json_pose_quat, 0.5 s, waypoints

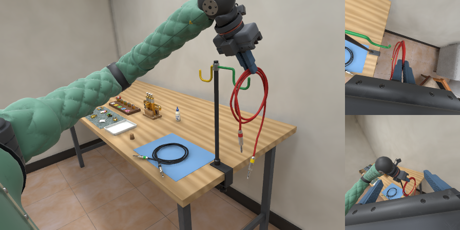R 604 15 627, 58 78 -22, 80 -60 0, 110. L 729 178 426, 50 -8 -86, 14 -98 17, 6. Camera 228 -291 576, 43 82 -38, 87 -49 -8
{"right": {"position": [0.604, 0.015, 0.627], "rotation": [0.282, -0.698, -0.351, -0.557], "gripper": 0.110}, "left": {"position": [0.729, 0.178, 0.426], "rotation": [0.065, 0.961, 0.091, 0.254], "gripper": 0.006}}

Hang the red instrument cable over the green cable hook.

{"right": {"position": [0.604, 0.014, 0.627]}, "left": {"position": [0.736, 0.179, 0.426], "rotation": [0.066, 0.960, 0.093, 0.256], "gripper": 0.000}}
